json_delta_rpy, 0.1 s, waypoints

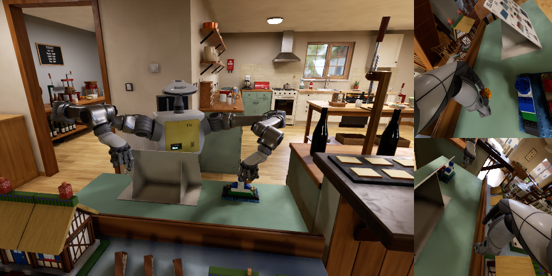R 463 -358 259, -2 -1 -100, 71 70 -2, 34, tips 13 16 134, 16 86 135, 7 47 80, -11 43 71. L 600 172 150, 1 0 -100, -3 100 0, 13, tips 16 -29 122, 18 -69 124, 7 -49 68, -11 -47 60. Base. Camera 1336 -342 637, -88 37 -30, 38 92 0

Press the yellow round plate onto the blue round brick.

{"right": {"position": {"x": 0.3, "y": -0.1, "z": -0.5}, "rotation": {"roll": 0.1, "pitch": 0.1, "yaw": 0.4}, "grip": 0.34, "thumb": {"thumb_x": -0.2, "thumb_y": 0.1, "thumb_z": 0.0}, "index": {"index_x": 0.0, "index_y": 0.8, "index_z": 0.5}, "middle": {"middle_x": 0.0, "middle_y": 0.0, "middle_z": 0.1}, "ring": {"ring_x": 0.2, "ring_y": -0.2, "ring_z": -0.4}}, "left": {"position": {"x": -21.6, "y": 6.5, "z": 3.6}, "rotation": {"roll": -0.2, "pitch": 0.8, "yaw": -12.3}, "grip": 0.00, "thumb": {"thumb_x": 1.0, "thumb_y": -10.9, "thumb_z": -3.1}, "index": {"index_x": 1.8, "index_y": 11.0, "index_z": -5.0}, "middle": {"middle_x": 0.0, "middle_y": 0.9, "middle_z": 0.5}, "ring": {"ring_x": 0.0, "ring_y": -0.1, "ring_z": 0.9}}, "base": {"forward": 0.1, "left": 0.6, "turn_left": 0.0}}
